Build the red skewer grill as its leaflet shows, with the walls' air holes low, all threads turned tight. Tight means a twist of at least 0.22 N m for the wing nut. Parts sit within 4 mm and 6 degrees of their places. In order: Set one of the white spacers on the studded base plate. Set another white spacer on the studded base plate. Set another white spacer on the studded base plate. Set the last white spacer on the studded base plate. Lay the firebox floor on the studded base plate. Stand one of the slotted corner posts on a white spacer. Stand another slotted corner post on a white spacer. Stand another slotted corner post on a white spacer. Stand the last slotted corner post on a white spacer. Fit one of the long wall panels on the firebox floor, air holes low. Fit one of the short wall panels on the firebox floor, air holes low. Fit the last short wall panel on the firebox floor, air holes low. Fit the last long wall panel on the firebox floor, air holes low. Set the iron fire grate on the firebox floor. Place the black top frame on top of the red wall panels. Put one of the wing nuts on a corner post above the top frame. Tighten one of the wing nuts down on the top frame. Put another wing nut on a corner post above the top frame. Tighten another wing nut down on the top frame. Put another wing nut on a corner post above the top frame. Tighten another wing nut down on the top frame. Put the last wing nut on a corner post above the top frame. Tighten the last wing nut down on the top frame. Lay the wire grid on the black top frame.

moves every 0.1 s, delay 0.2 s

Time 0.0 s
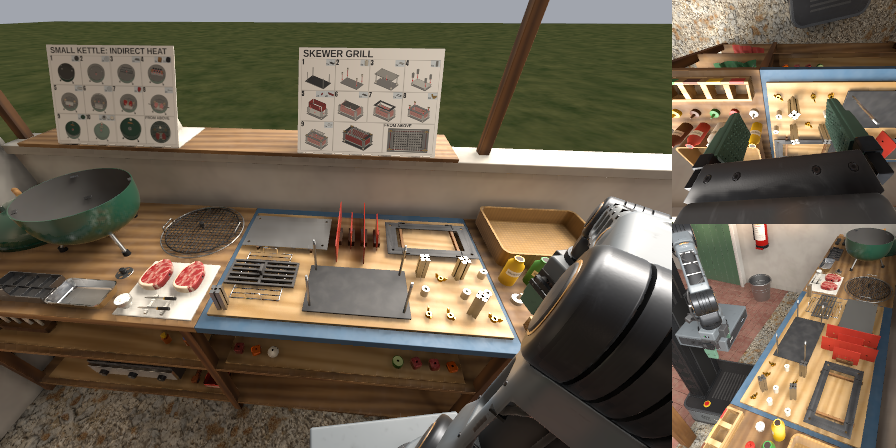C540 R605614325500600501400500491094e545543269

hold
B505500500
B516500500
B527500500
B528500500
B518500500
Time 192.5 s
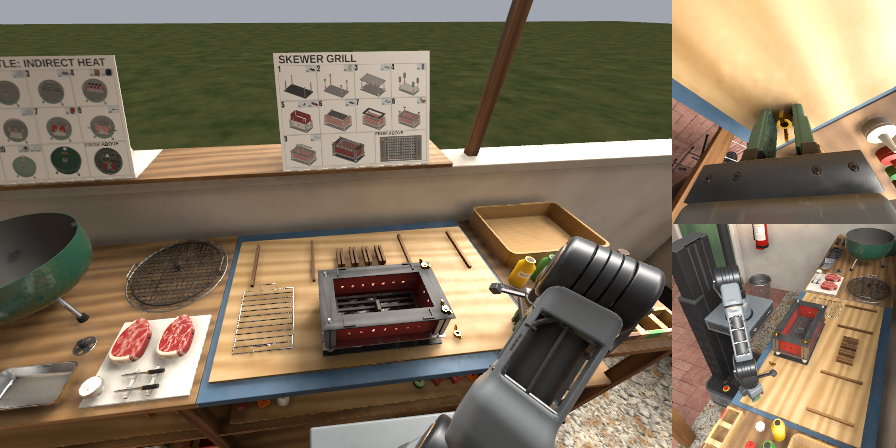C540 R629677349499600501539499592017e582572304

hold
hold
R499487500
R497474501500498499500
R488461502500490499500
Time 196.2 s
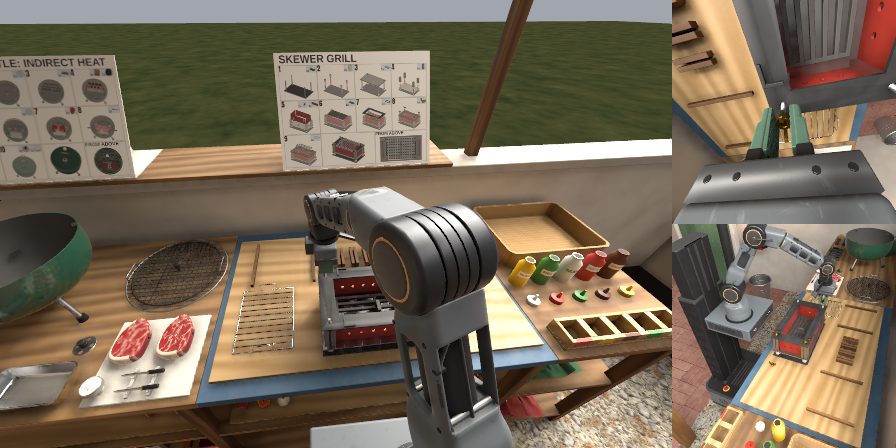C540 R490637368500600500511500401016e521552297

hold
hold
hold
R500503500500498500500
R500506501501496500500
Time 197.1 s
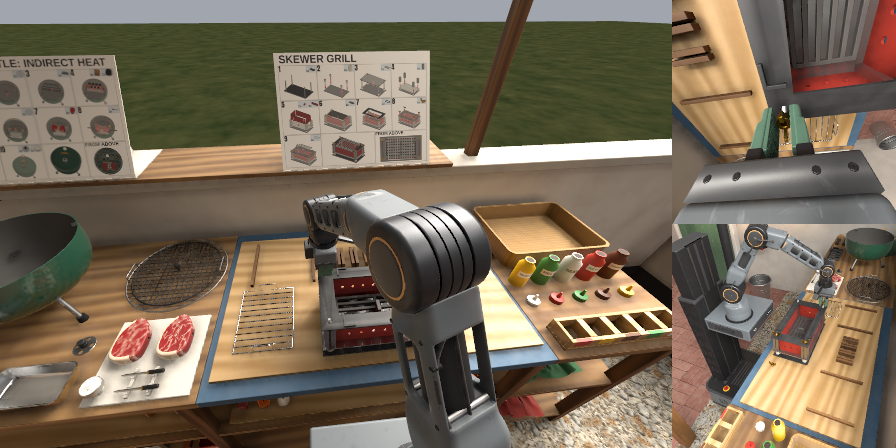C540 R490640368500600501514501401016e521553298

R500504500
hold
hold
R500500500500514501500
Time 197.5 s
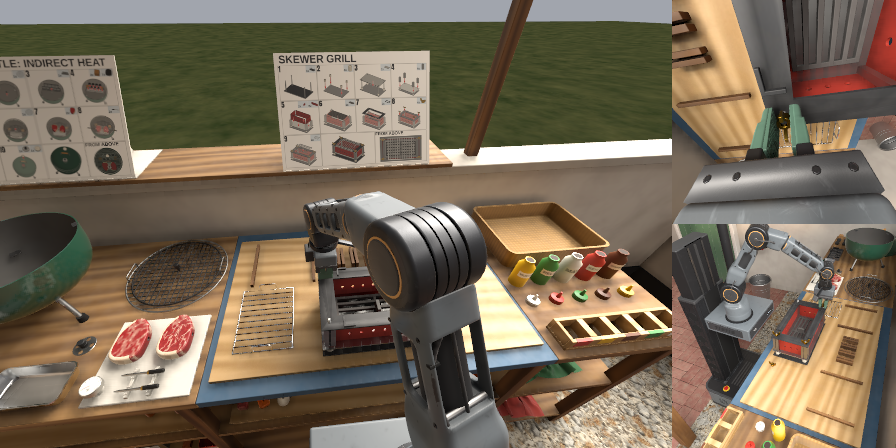C540 R491642368500600501514501401016e521553299

R500500500500530501500
R500500500500541500500
R500500500500546500500
R500500500500548500500
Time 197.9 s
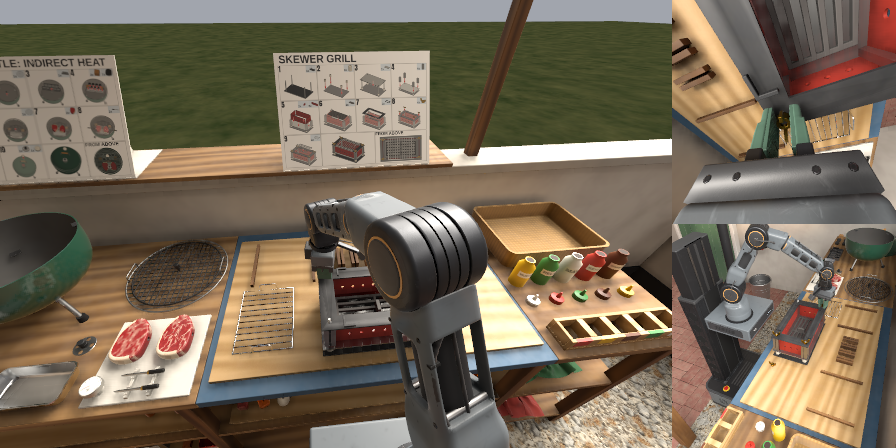C540 R491642368500600501468501405016e521553299

R500500500500548500500
R500500500500549500500
R500500500500548501500
R500500500500543501500
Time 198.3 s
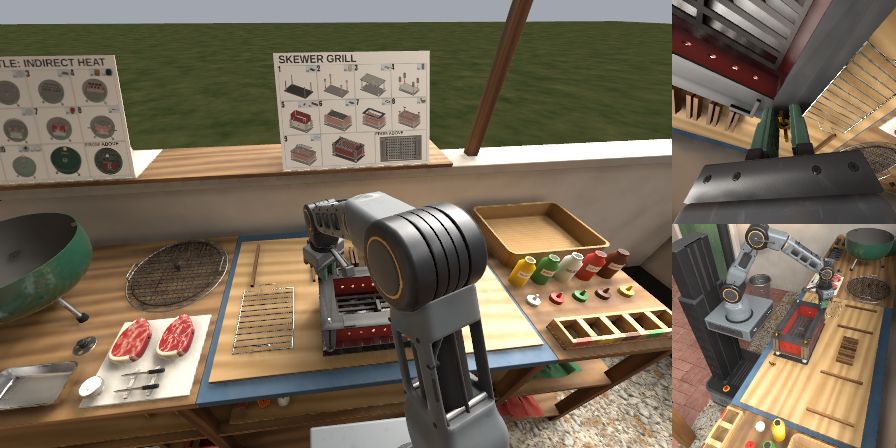C540 R491642368500600501419500442016e521553299

R500500500500535500529
R500500500499520500500
hold
R500500500500501500500
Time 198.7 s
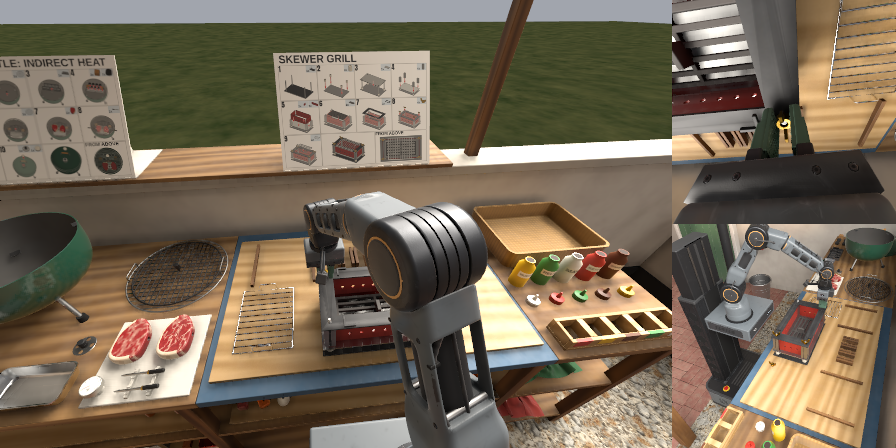C540 R490642368500600500401500488016e521553299

hold
R500500500
hold
hold
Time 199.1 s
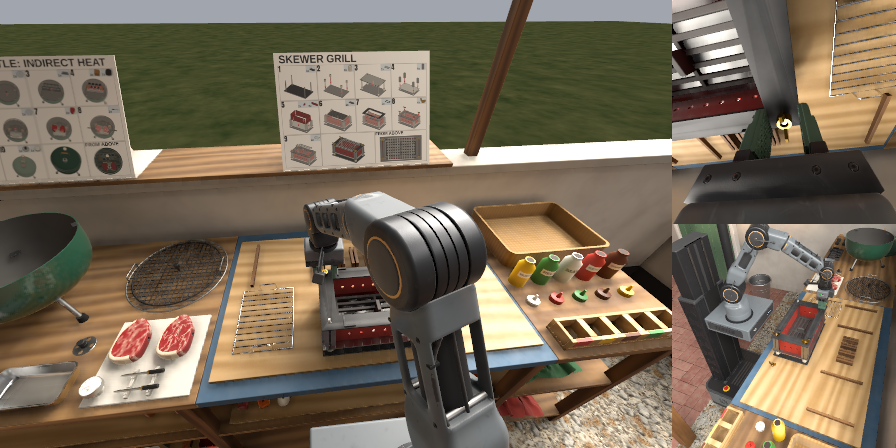C540 R490642368500600500401500489043e521553299

hold
hold
R498495492
R494491483
R487492477
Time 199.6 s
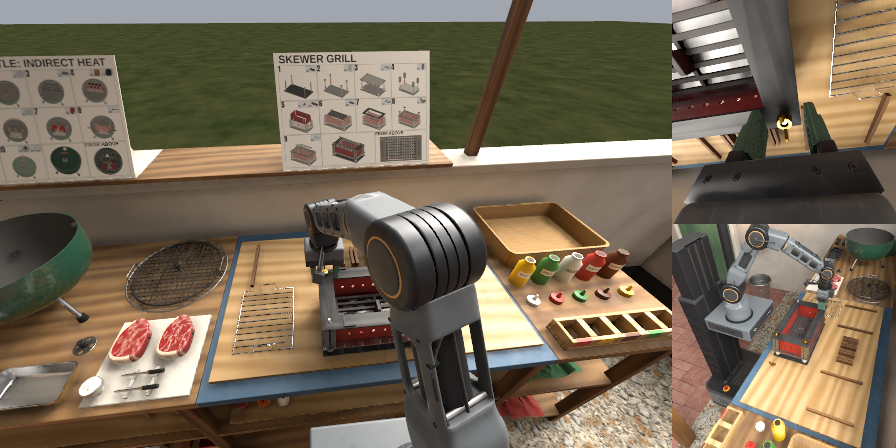C540 R490641366500600500401500489045e521552298

R481497479
R477500493
R477501509
R482501528
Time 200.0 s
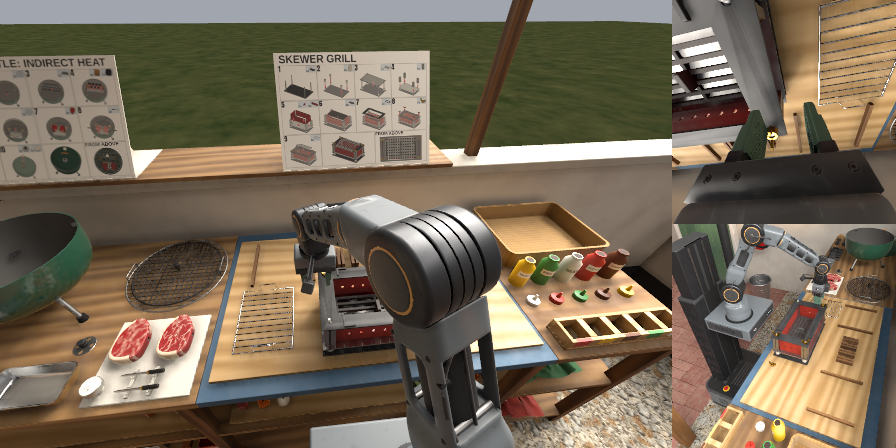C540 R482640360500600500401500489046e519551294

R492500539
R505500537
R516501524
R522500506
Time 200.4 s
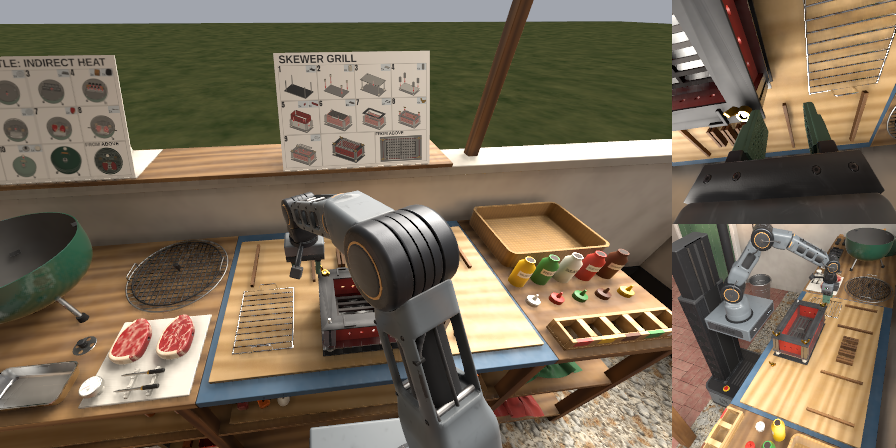C540 R479640373500600500401500489045e516557303

R523500490
R518500473
R510500462
R496500463
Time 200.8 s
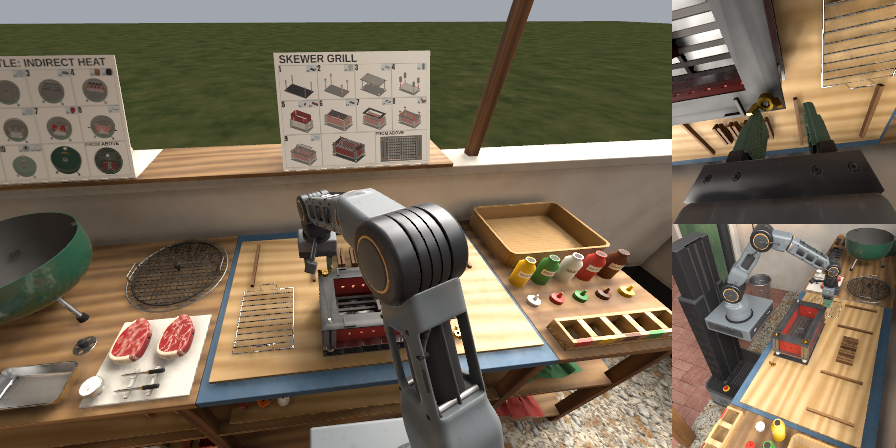C540 R487640370499600501401499489045e520554299

R485500475
R478501493
R477500509
R482500527
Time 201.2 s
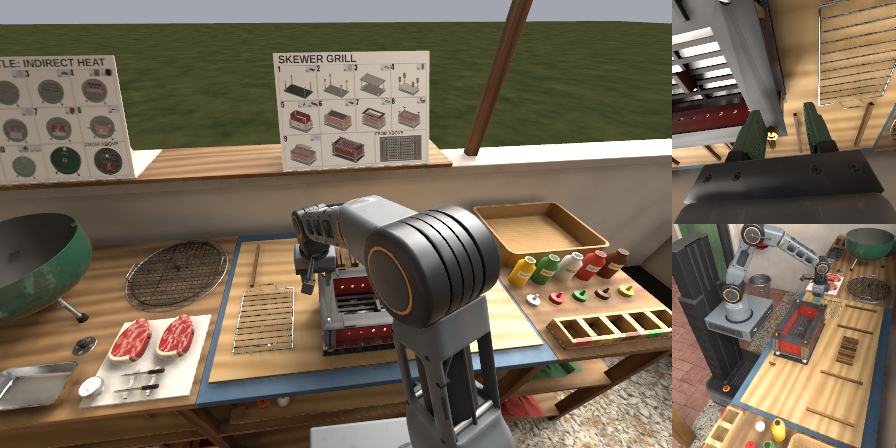C540 R483640360500600501401500489046e519551294

R491500539
R504501537
R516501525
R523500506
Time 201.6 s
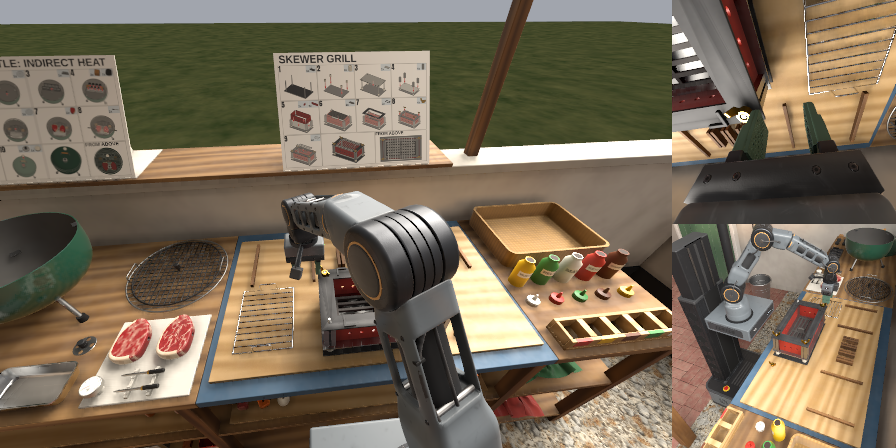C540 R479640373500600500401500489045e516557303

R523500490
R518500473
R509500462
R496500463
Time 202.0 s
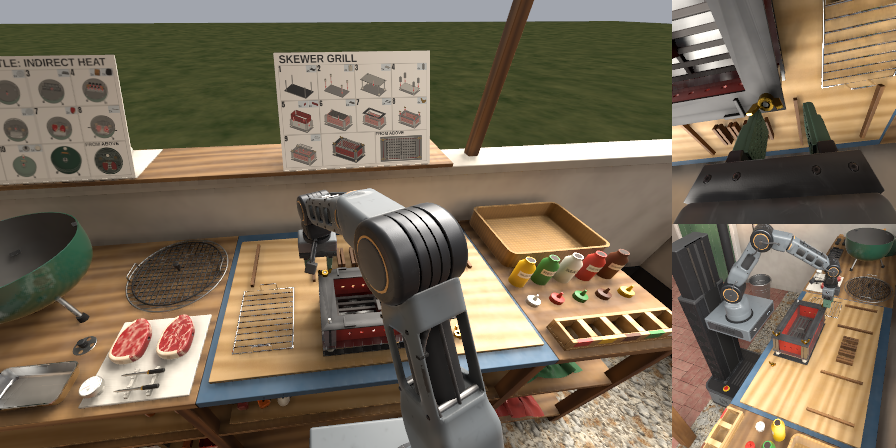C540 R488640370499600500401499489046e520554300

R485500475
R478500493
R477500509
R482500528
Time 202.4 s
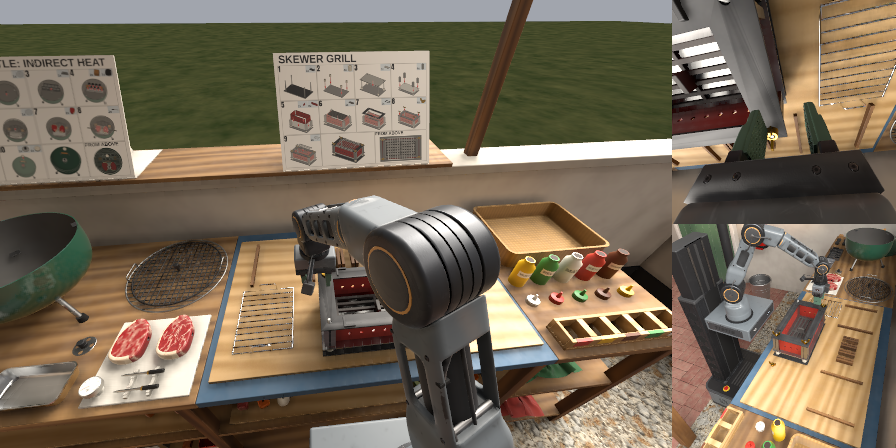C540 R483640360500600501401500489046e519551294

R491501539
R505501536
R516501524
R522499506
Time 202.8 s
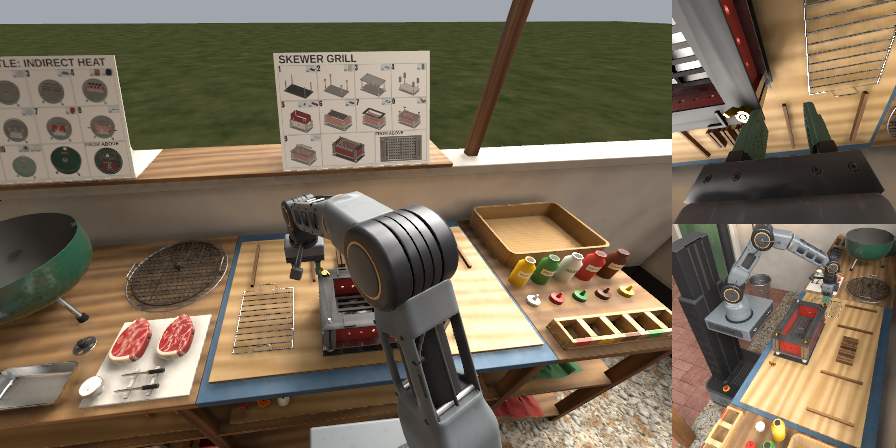C540 R479641372500600500401500489045e516557303

R523499491
R518499473
R510500461
R496500462
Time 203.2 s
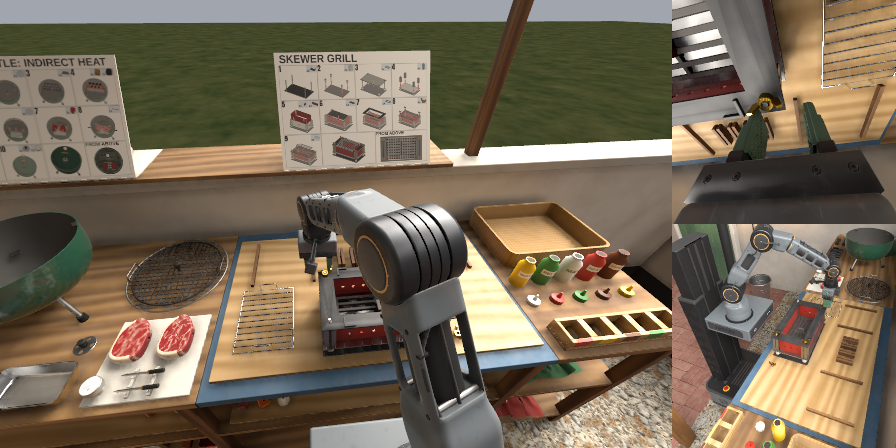C540 R487640370499600501401499489046e519554300

R484500475
R478500494
R477500509
R482500527
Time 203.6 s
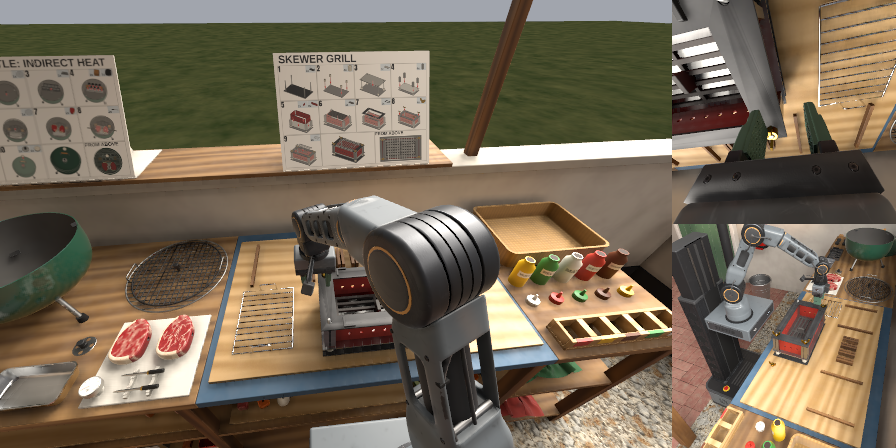C540 R483640360500600501401500489046e519551294

R491500539
R505500536
R517501526500502501500
R526500518500512501500
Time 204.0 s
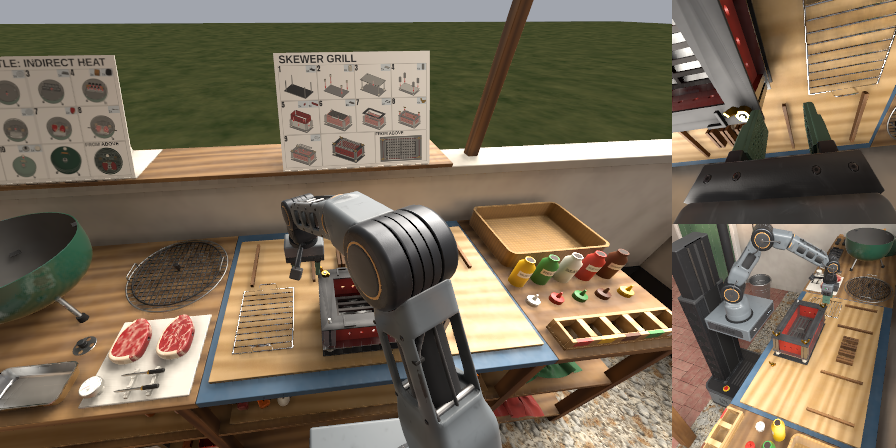C540 R479640372500600500401500489045e516557303

R529500514500520500500
R521500508500515499500
hold
R500500500501501500500
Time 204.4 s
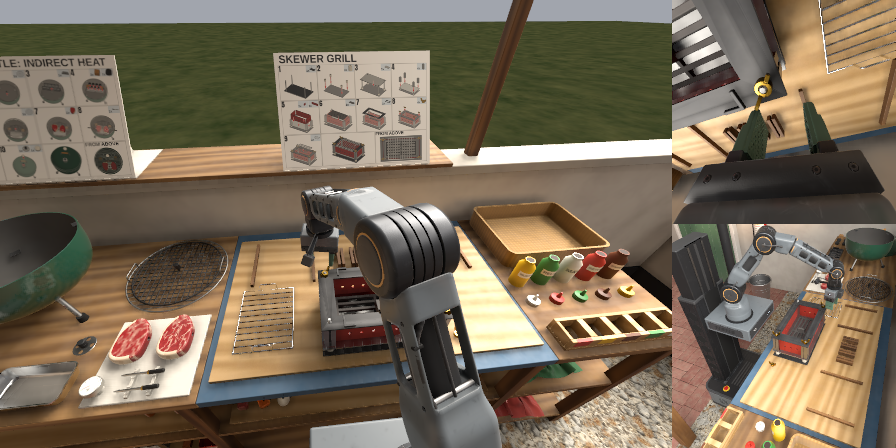C540 R489641379499600500400499509045e519558306

R500500500
R500500499
R500500498500503500500
R500500490500520500500
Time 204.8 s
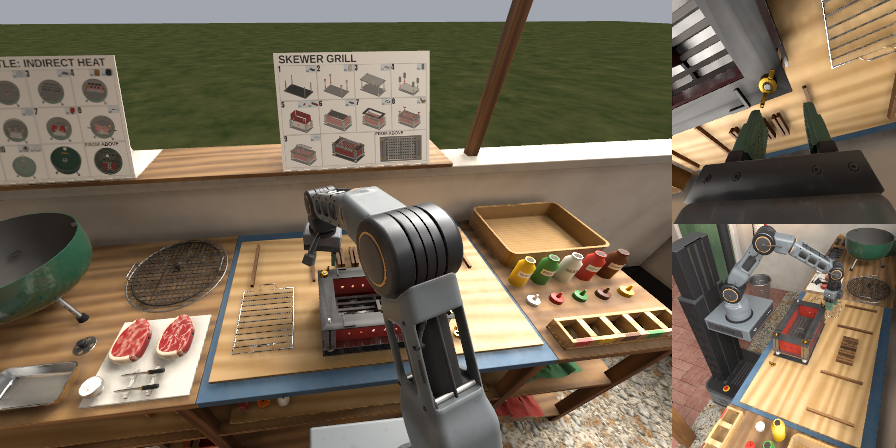C540 R489641379499600501401499510045e519558306

R501499480500537500478
R502499475500536500500
R502499477499526500460
R501500486499514500460
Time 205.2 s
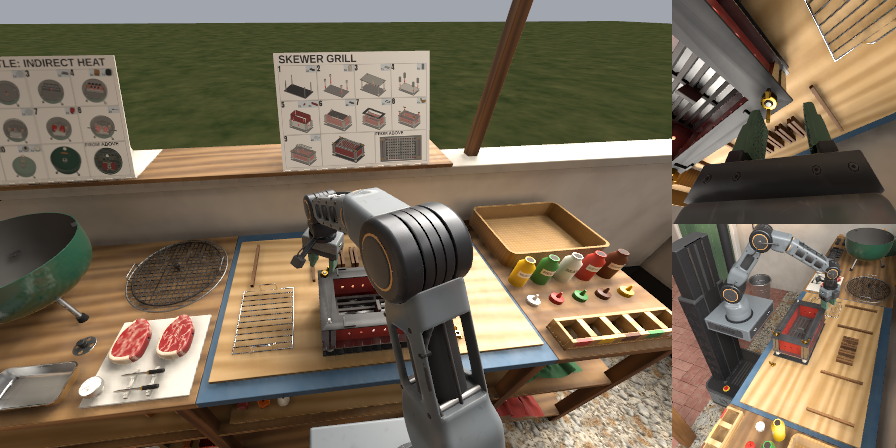C540 R490640372499600501413499549041e520554301

R501500495500505500467
hold
hold
R500500500
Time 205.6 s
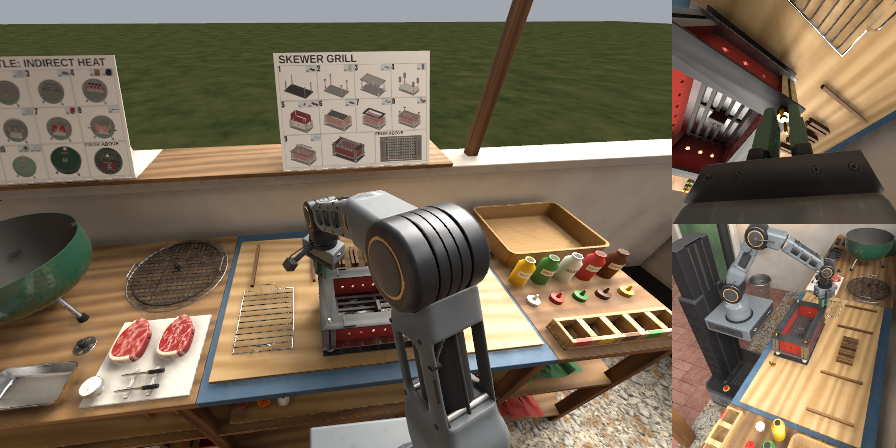C540 R490640368499600501420499559005e521553298

hold
hold
R500500500500502500500
R500500500500517500500
R500500500500533500500
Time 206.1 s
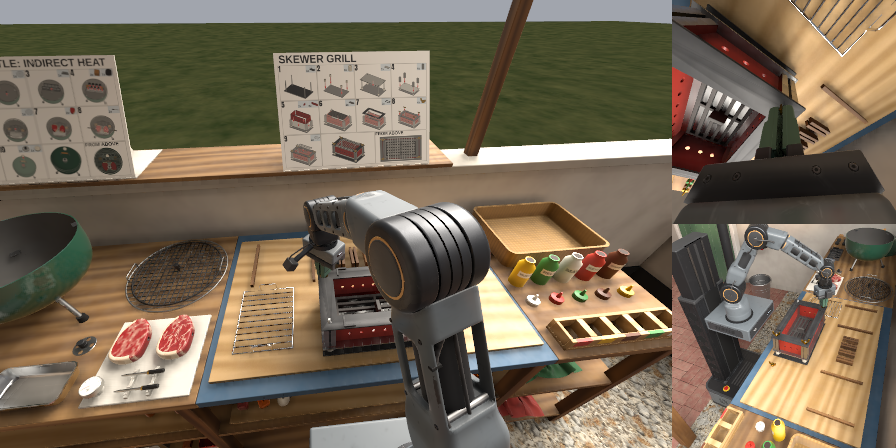C540 R490640368499600501420499560003e521553298

R500500500500545500500
R500500500500552500500
R500500501500555500500
R500500501500555500500
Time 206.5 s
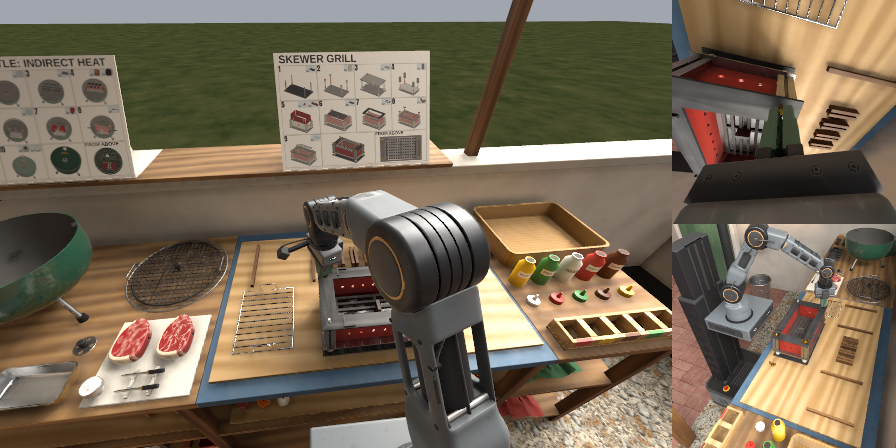C540 R490640368499600501469499595003e521553298

R500500501500549500500
R500500501500540501500
R500500500500525501500
hold
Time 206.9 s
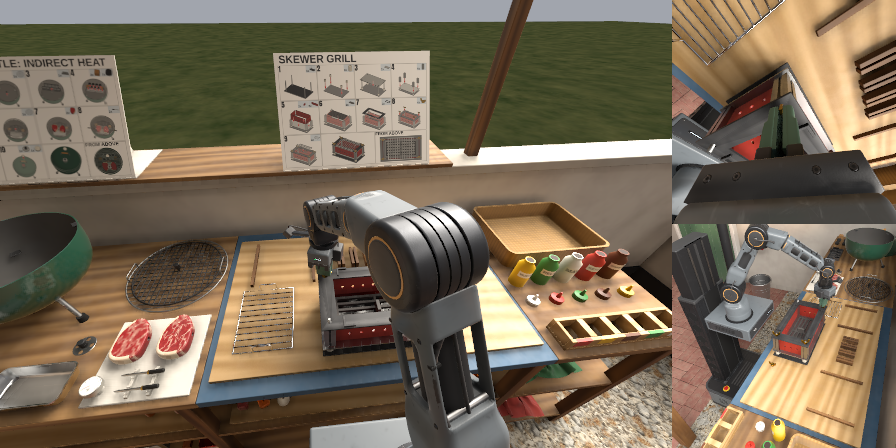C540 R490640368499600501537500593003e521553298

hold
hold
R500500500500502500517
hold
hold
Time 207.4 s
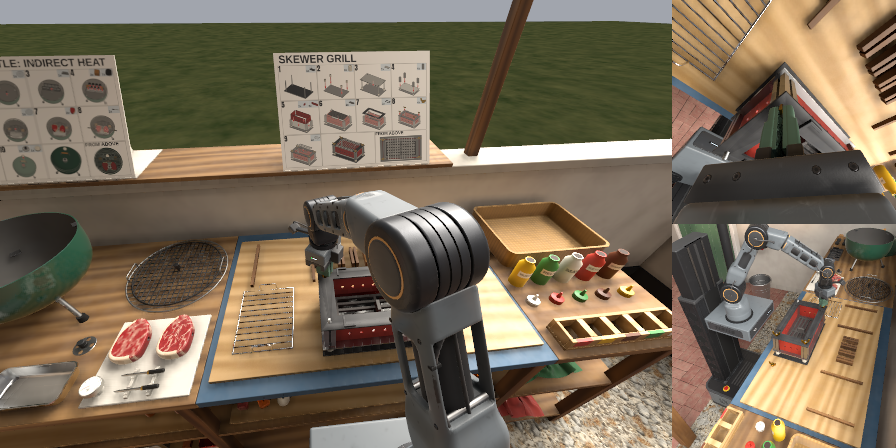C540 R490640368499600501544500590003e521553298

hold
hold
hold
hold
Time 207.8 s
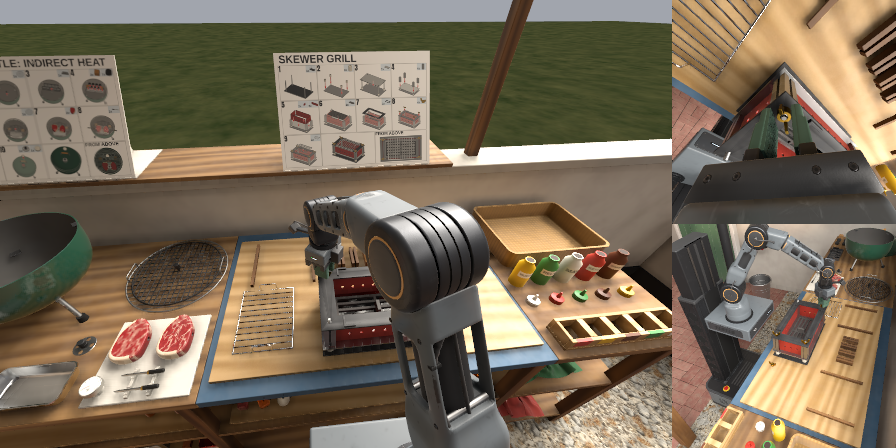C540 R490640368499600501545500589020e521553298

hold
R507490498500495500500
R517480495500488500520
R534476491500478500500
R547479488500469500500
R553482485500464500500
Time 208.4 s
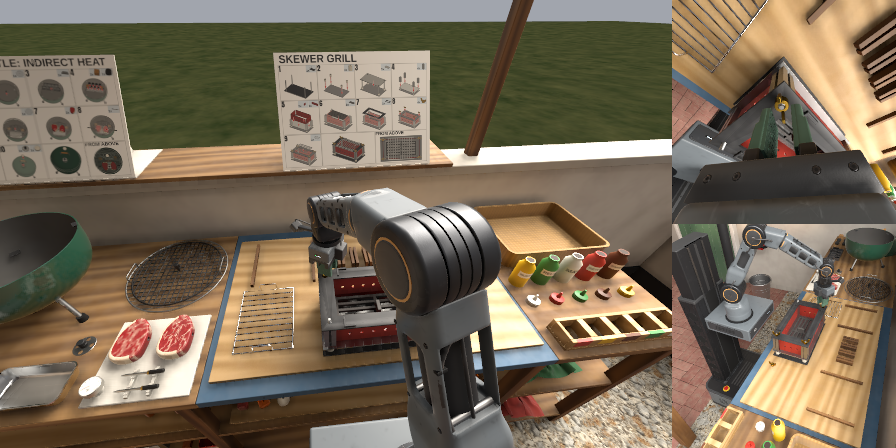C540 R495635367499600501534500594020e525549293

R554486485500463500500
R554489485500463500500
R555492485500463499500
R556494485500463499500
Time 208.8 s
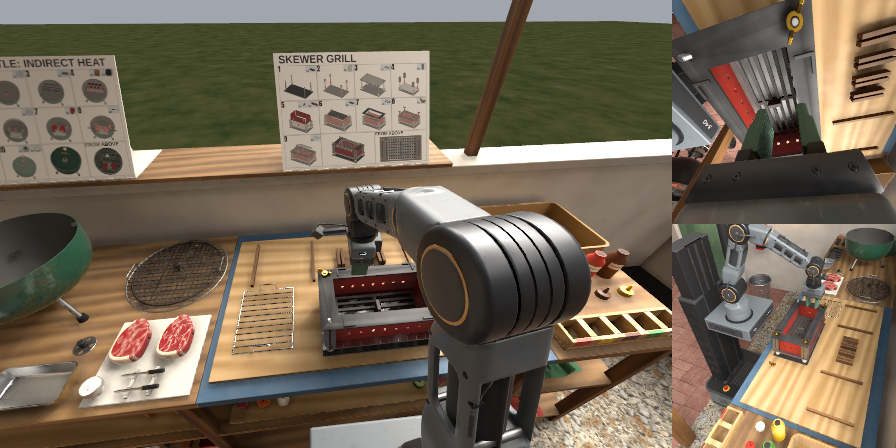C540 R518628361498600501482499598040e534545282

R555496485500463499500
R555499485500463499500
R555502485500463499500
R556507485499463499500
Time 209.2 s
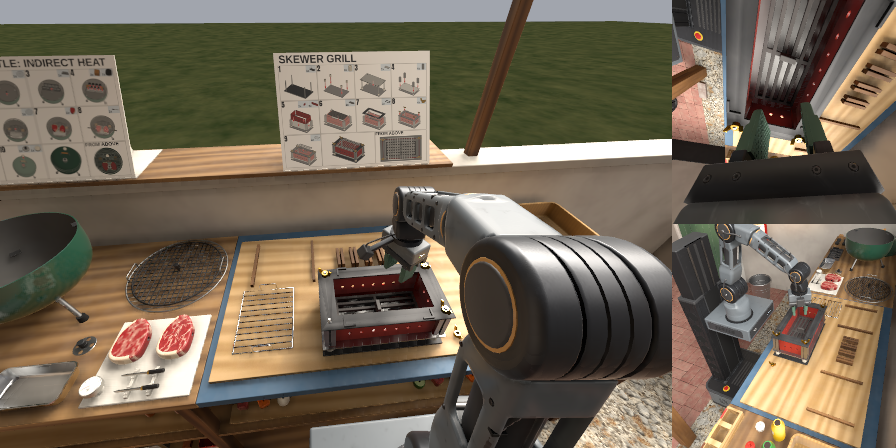C540 R541625354499600501433498575040e538543275

R556513486499463499500
R553523486500464500500
R550532486500466500500
R541544489500473499500
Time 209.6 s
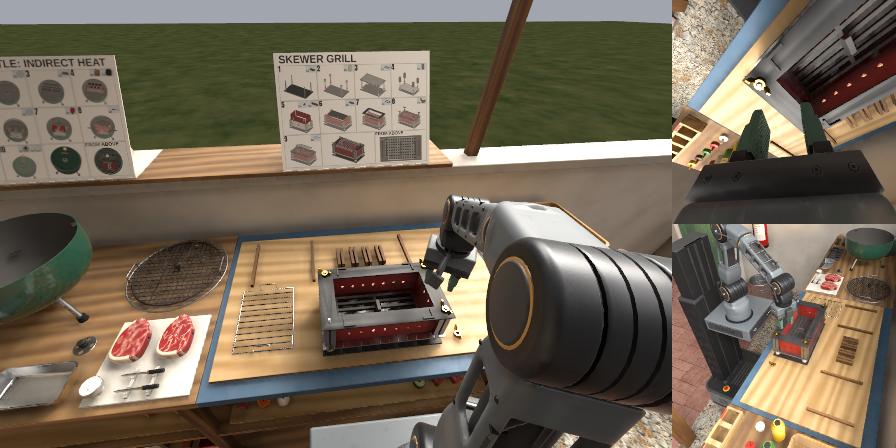C540 R565629348499600500404499529040e542543276

R531554492500480499500
R518558496500487499500
R509557498500494499500
R503548499500498499500
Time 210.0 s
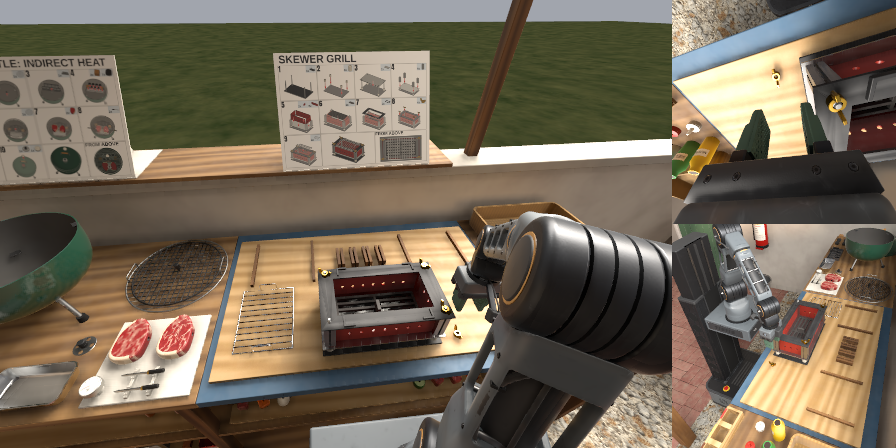C540 R581649344499600500400499493040e551547287

R501536500
R500520500
hold
hold
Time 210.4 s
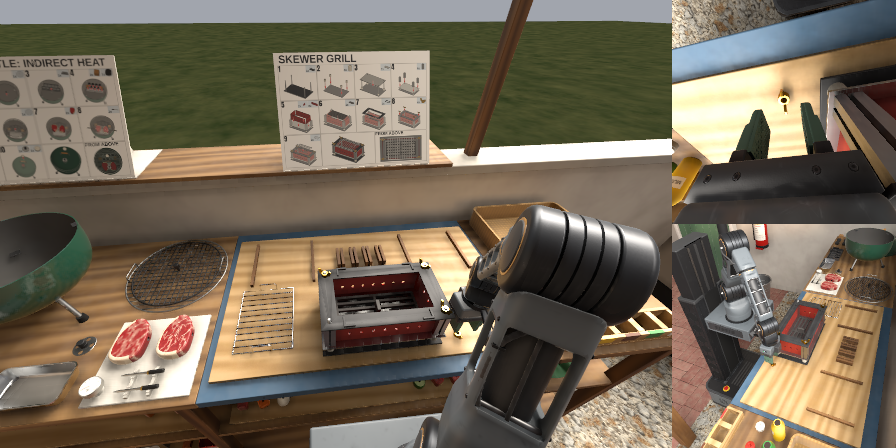C540 R583668344500600500401500490040e556553296

hold
R500509500
R499517500500499500500
R499521500
